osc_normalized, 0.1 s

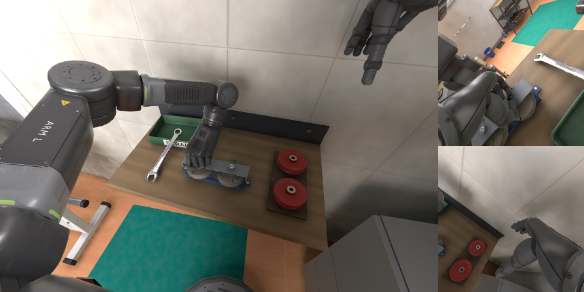R 473 -160 1264, 0 0 -100, 100 0 0, 96, tips 15 -12 123, 21 106 124, 4 106 125, -13 107 122, -28 104 102. L 427 156 940, 0 1 -100, 94 -33 0, 5, tips 18 -32 106, 18 -60 108, 7 -43 70, -10 -40 62, -21 -40 56. Base. Head 14 46. Camera 82 -3 1415, 66 18 -73, 24 -97 -2

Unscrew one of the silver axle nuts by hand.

[0.000, 0.000, 0.000, 0.000, 0.000, 0.000, -1.00, 0.000, 0.000, 0.000, 0.000, 0.000, 0.000, 0.000, 0.000, 0.000, 0.000, 0.000, 0.000, 0.000, 0.000, 0.000, 0.004, 0.000, -0.002, -0.001, 0.000, 0.333, 1.00, 0.000, 0.000, 0.000, 0.000, 0.000, 0.000, 0.000, 0.000, -0.011, 0.000, 0.000, -0.008, 0.000, 0.000, 0.000, 0.000, 0.000, 0.000, 0.000, 0.000]
